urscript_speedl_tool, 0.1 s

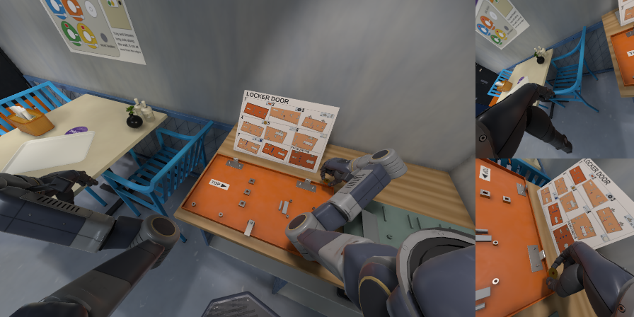R 356 588 430, 0 100 0, -44 0 90, 9, tips 15 30 124, 15 63 125, 6 45 62, -10 42 56, -22 42 51. L -424 445 260, 0 100 0, 19 0 -98, 96, tips 15 12 123, 21 -106 124, 4 -106 125, -13 -107 122, -28 -104 102. Base. Camera 667, 0 73 68, 100 0 0

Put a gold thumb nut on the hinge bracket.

speedl(in_tool([0.115, 0.162, 0.041, 0.00, 0.04, -0.61]), a=5) # right
rq_move(255) # right
set_thumb([0.000, 0.000, 0.000]) # right
set_index([0.000, 0.000, 0.000]) # right
set_middle([0.000, 0.000, 0.000]) # right
set_ring([0.000, 0.000, 0.000]) # right
set_little([0.000, 0.000, 0.000]) # right
speedl(in_tool([0.000, 0.000, 0.000, 0.00, 0.00, 0.00]), a=5) # left
rq_move(0) # left
set_thumb([0.000, 0.000, 0.000]) # left
set_index([0.000, 0.000, 0.000]) # left
set_middle([0.000, 0.000, 0.000]) # left
set_ring([0.000, 0.000, 0.000]) # left
set_little([0.000, 0.000, 0.000]) # left
set_base([0.000, 0.000, 0.00])
